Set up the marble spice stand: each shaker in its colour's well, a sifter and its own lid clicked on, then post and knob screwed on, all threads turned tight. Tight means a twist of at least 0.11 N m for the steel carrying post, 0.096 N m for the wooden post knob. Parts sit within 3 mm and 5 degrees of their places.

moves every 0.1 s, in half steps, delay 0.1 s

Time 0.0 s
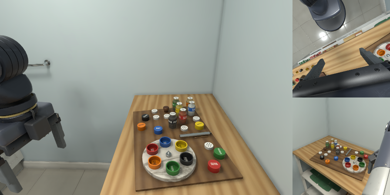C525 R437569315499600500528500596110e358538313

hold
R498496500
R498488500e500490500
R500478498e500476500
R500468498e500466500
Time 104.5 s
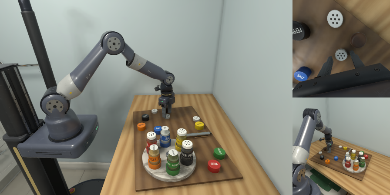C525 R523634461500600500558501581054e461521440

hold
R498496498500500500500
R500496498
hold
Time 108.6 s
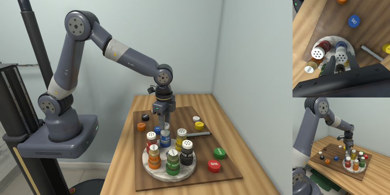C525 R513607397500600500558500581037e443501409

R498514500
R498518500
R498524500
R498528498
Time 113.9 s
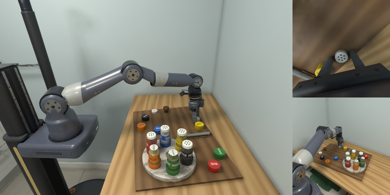C525 R564635450509599495548500588054e479553436

R498498498500498500470
hold
hold
hold
hold
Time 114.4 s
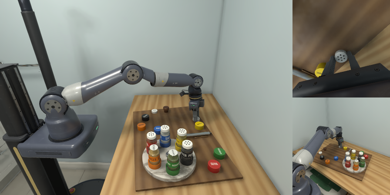C525 R564635450509599495547500588038e479553436

hold
R498494500
R496478498
R494456495
R491428485
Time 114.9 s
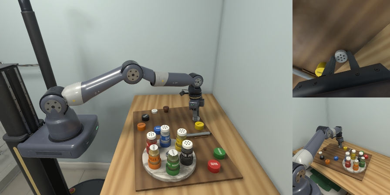C525 R564632450509599495547500588038e478550435

R485412472
R474412453
R464422436
R455438419
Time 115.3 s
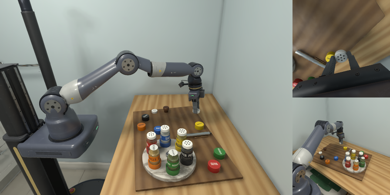C525 R560615443509599495547500588038e472534430

R450458411
R449474405
R449482403
R447486403
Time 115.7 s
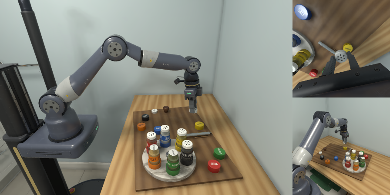C525 R550606423509599495547500588038e463519420

R445486400
R447486405
R449486405
R449486405
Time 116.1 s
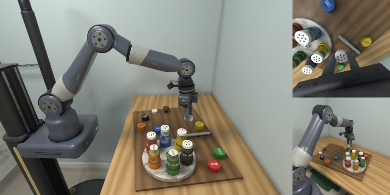C525 R539604402509599496547499588038e455510410

R447486401
R447486403
R447486403
R447486403
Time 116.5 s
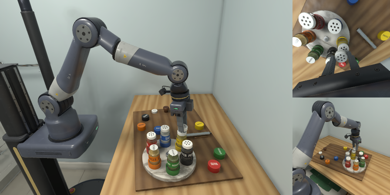C525 R528601381510599496547499588038e447505402

R448488407
R459502426
R469516445
R481528466498500500500
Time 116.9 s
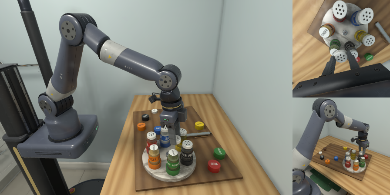C525 R518600363509599496547499588038e443503395

R491532485
R496522496
hold
hold
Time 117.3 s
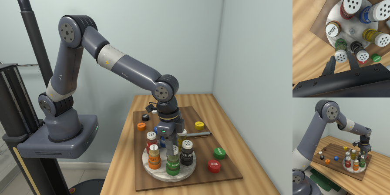C525 R516606360509599495547500588038e444504393

hold
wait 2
R500500504
hold
hold
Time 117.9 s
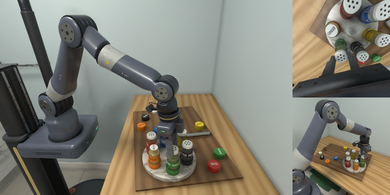C525 R516606360510599495547500588038e444504394

R498498500
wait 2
R498504500
R500508500
R500514500
R500516500
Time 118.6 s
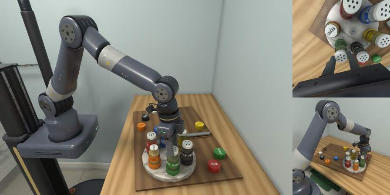C525 R517607360510599495547500588038e445505393

R498524502
R498532502
R498526500
R498528500
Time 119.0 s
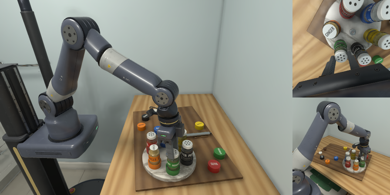C525 R517610360511599495547500588038e446506393

R498516500
R496502500
R496500500
R498500500
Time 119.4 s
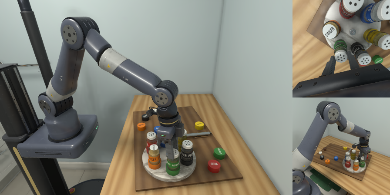C525 R517610360510599495547500588038e445506393

hold
hold
R498500500500500500517
hold
hold
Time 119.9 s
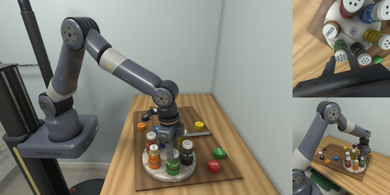C525 R517610360510599495547500588045e445506393

hold
R498486502
R497468506500500502500
R496456520
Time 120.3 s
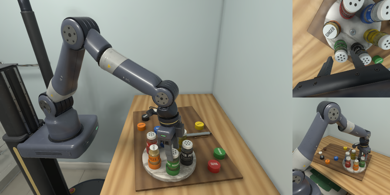C525 R517608361510599495547500588055e444505394

R494454540
R490466563502502502500
R490488587
R488504603502500502500
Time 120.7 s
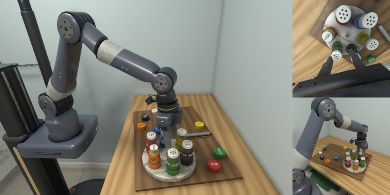C525 R516601371508600495548500588055e440500401

R488510607
R488510607502500502500
R488510609
R488510609504500502500
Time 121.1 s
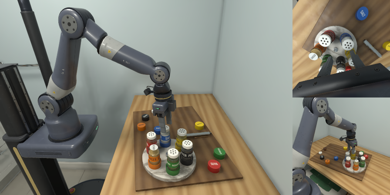C525 R513603395506600496548501588055e439498410

R488512609
R488512609
R488510607502500502500
R486510607
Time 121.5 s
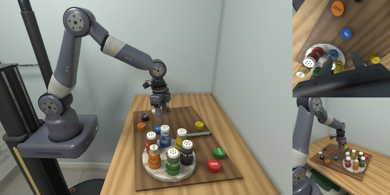C525 R511605419505600497548500588055e439498419

R488512609504498502500
R488512607
R488510607502500502500
R488510607502500502500
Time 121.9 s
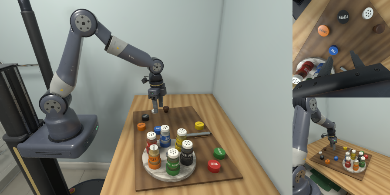C525 R509608443504600498547500588055e440499429

R488512607504500502500
R488516605
R489524601502500502500
R490540583502500502500
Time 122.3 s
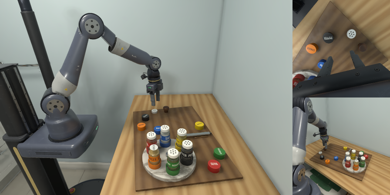C525 R506612467502600498547500588055e443504441

R492560560504500502500
R495566536
R497552514
R498530502
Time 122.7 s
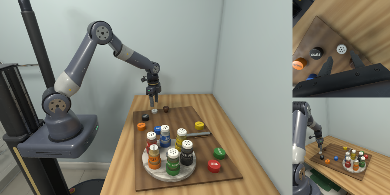C525 R505624479500600499548500588055e448511448

R498512498
R498502498
hold
hold
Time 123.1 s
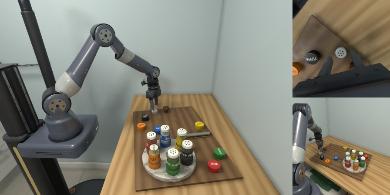C525 R505627479501600500548500588055e449512448

hold
hold
R498498496
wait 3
R498516498
R498534498
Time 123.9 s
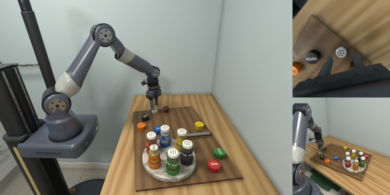C525 R505627479501600500548500588055e449512448

R498538498500500502500
R498530498
R500516498
R498504498
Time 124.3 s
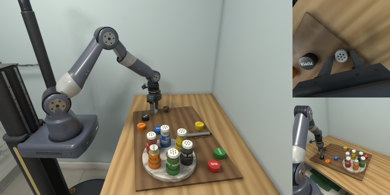C525 R505635478500600500548501588055e452516450

hold
hold
R498498498500500500470
hold
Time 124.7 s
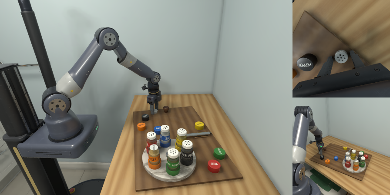C525 R505635478500600500548501588052e452516450

hold
hold
hold
hold
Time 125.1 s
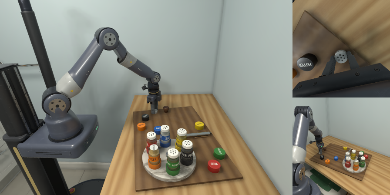C525 R505635478500600500548501588037e452516450

R498496498
R498480496
R497462488
R495454467
R495454443
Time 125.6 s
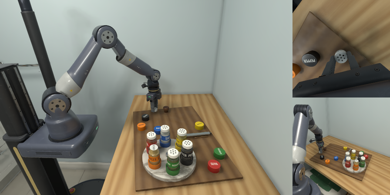C525 R505629475500600500548500588037e450512446

R495460421
R495466405
R494468397
R493470399
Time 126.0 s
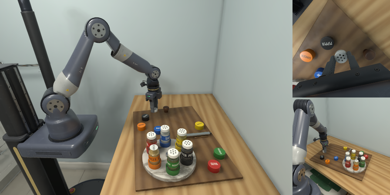C525 R504621456500600500548500588037e445504435

R493468399
R494468397
R493470399
R493470399
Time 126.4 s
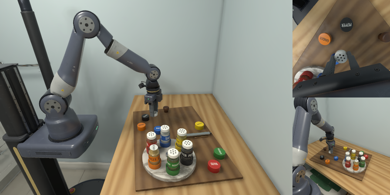C525 R503614434500600500547500588037e440499424

R493468399
R493470399498500500500
R493470399
R493470399
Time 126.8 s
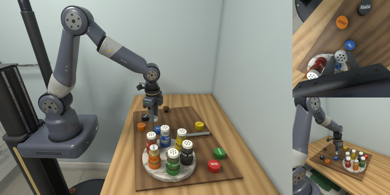C525 R502608412500600500547500588037e435496415

R494470397
R493470399
R493468401
R493470401
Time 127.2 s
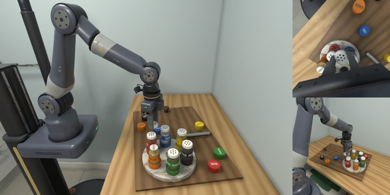C525 R500601390500600501548500588037e432495407

R495476403
R494486411
R496510433
R497530451
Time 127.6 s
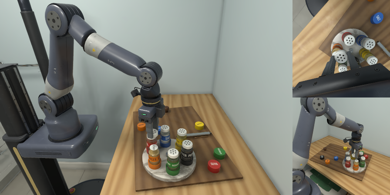C525 R499599371500600501548500588037e433496400

R498538476
R499534490
R498520500
hold
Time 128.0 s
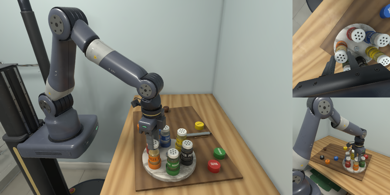C525 R499606368500600500548500588037e436498397

hold
R500498500
R500500500
R500504500
R500510500
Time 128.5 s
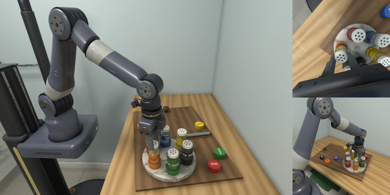C525 R499606368500600500548500588037e436499397

R498514500
R498518500
R498524500
R498530500
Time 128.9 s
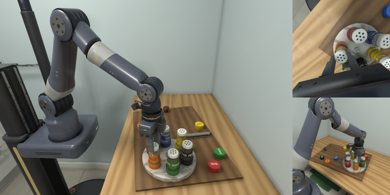C525 R499610368500600500548500588037e438500396

R498526500
R498526500
R498514500
R498502500
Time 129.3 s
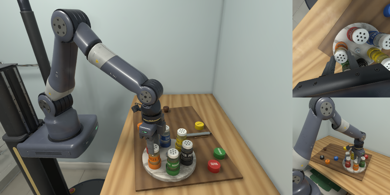C525 R500611368501600500548500588037e438500396

R498500500
hold
hold
R498500500500500500510
hold
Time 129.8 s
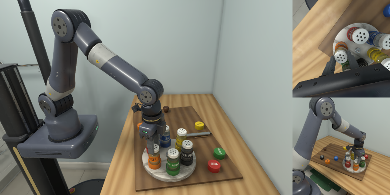C525 R500611368500600500548500588037e438500396

R498498500
hold
R498492500
R498482500
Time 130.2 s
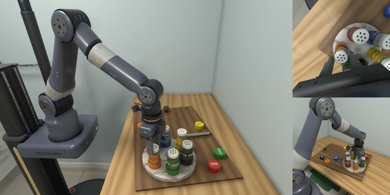C525 R499610368500600500548500588047e438500396

R498476500
R498476500
R498484500
R500492500
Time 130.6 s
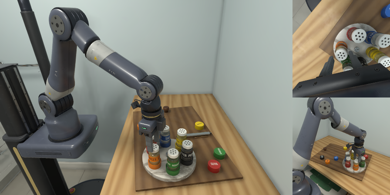C525 R499606368500600500548500588047e436498397

hold
hold
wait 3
R498500502
hold
